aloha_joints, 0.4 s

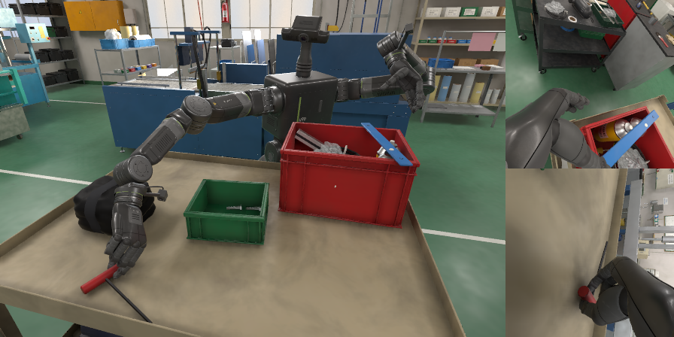R joints -65 106 35 33 153 -31 -97, 443 -856 15, 11 -65 -75, 97 25 -7, 3, tips 16 36 124, 15 65 126, 6 44 69, -10 40 61, -21 39 55. L joints 106 35 -60 116 74 -92 143, 464 27 298, 28 -79 -55, -75 -54 39, 96, tips 15 12 123, 21 -106 124, 4 -106 125, -13 -107 122, -28 -104 102. Torso joints 245. Camera 1015 -834 499, -77 45 -44, 51 86 0
[1.852, 0.605, -1.042, 2.024, 1.293, -1.612, 2.494, 1.00, 0.015, 0.012, 0.123, 0.021, -0.106, 0.124, 0.004, -0.106, 0.125, -0.013, -0.107, 0.122, -0.028, -0.104, 0.102, -1.139, 1.855, 0.604, 0.575, 2.675, -0.540, -1.688, 0.04, 0.016, 0.036, 0.124, 0.015, 0.065, 0.126, 0.006, 0.044, 0.069, -0.010, 0.040, 0.061, -0.021, 0.039, 0.055, 0.245]

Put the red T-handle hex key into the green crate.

[1.852, 0.607, -1.041, 2.025, 1.294, -1.612, 2.494, 1.00, 0.015, 0.012, 0.123, 0.021, -0.106, 0.124, 0.004, -0.106, 0.125, -0.013, -0.107, 0.122, -0.028, -0.104, 0.102, -0.947, 1.844, 0.478, 0.643, 2.517, -0.567, -1.556, 0.00, 0.017, 0.052, 0.118, 0.018, 0.045, 0.120, 0.006, 0.044, 0.064, -0.010, 0.041, 0.058, -0.021, 0.040, 0.052, 0.245]
